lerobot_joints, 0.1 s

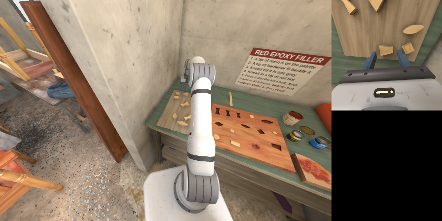R joints 16 51 63 0 68 4, 718 -194 56, -1 0 -100, 35 94 0, 60. Torso joints 415. Base. Camera 2 134 627, 67 -14 -73, -21 -98 0
{"j1.pos": 16.4, "j2.pos": 50.6, "j3.pos": 62.5, "j4.pos": 0.0, "j5.pos": 67.5, "j6.pos": 4.3, "grip.pos": 55, "t1.pos": 415.2, "forward.pos": 0.0, "left.pos": 0.0, "turn_left.pos": 0.0}

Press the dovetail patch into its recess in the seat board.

{"j1.pos": 16.4, "j2.pos": 50.7, "j3.pos": 62.5, "j4.pos": 0.1, "j5.pos": 67.3, "j6.pos": 4.2, "grip.pos": 55, "t1.pos": 415.2, "forward.pos": 0.0, "left.pos": 0.0, "turn_left.pos": 0.0}
